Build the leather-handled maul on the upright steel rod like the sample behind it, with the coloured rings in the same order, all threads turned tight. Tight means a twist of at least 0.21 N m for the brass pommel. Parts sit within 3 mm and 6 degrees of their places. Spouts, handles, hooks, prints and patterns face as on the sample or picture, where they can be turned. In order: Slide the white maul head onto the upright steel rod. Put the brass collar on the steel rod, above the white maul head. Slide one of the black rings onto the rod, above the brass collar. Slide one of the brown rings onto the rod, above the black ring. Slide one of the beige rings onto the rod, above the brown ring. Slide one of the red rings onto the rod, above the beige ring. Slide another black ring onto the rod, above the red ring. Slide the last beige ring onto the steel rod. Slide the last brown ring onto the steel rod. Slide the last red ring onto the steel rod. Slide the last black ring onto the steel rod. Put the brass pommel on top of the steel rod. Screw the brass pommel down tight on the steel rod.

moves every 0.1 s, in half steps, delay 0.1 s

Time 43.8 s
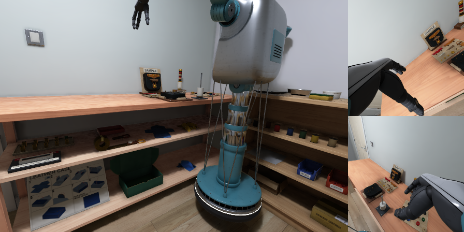C514 R613416609472587459417500556032t515514625i515579625m506544574e708404591 L453433484500600500567500426096t515512623i521394624m504394625e526356436

L498502503503500502500
L496506507508500502500
L493508508512500500500
L489512512515500502500
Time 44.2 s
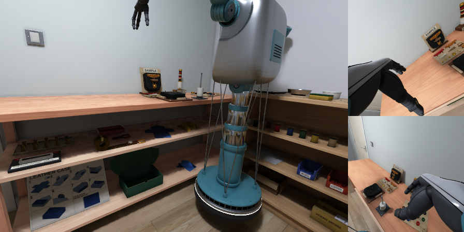C514 R613416609472587459417500556032t515514625i515579625m506544574e708404591 L452434485499600504567504426096t515512623i521394624m504394625e526358434

L484516516519498504500e481528473
L484518521523498504500e477534471
L484520525526496503500e475544467
L482524529529496502500e470554463
